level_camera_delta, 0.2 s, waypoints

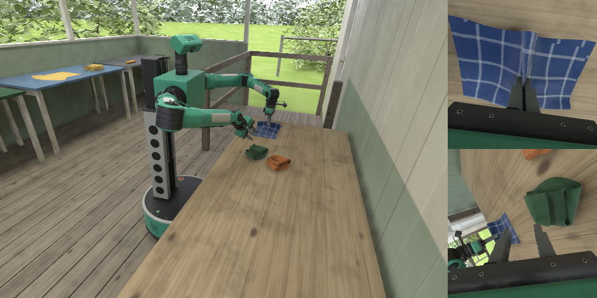R 177 562 1239, 57 66 49, -49 75 -43, 38. L 330 637 1602, 0 100 0, -38 0 -93, 3. Base. Camera 1493, 1 47 88, 100 -3 0

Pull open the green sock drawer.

R500500500 L499450501500500500502 B500500500
